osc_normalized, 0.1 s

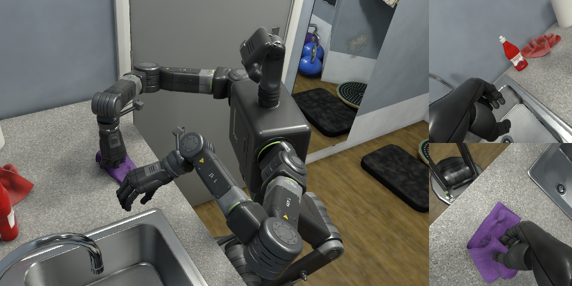R 482 -102 959, 19 -54 -82, -28 77 -57, 7, tips 16 44 125, 20 67 126, 4 65 125, -13 61 122, -28 59 109. L 434 217 1079, 25 1 -97, -97 -5 -25, 29, tips 15 -25 124, 21 -69 125, 4 -69 125, -13 -70 121, -28 -72 110. Base. Camera 483 992 1920, -23 -74 -64, -97 23 9

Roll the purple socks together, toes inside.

[0.000, 0.011, -0.008, 0.001, 0.002, 0.026, 0.99, -0.017, -0.096, 0.075, 0.004, 0.052, 0.024, 0.000, 0.044, 0.011, 0.001, 0.036, 0.007, 0.000, 0.026, 0.006, 0.000, 0.000, 0.000, 0.000, 0.000, 0.000, 0.38, 0.000, 0.000, 0.000, 0.000, 0.000, 0.000, 0.000, 0.000, 0.000, 0.000, 0.000, 0.000, 0.000, 0.000, 0.000, 0.000, 0.000, 0.000]
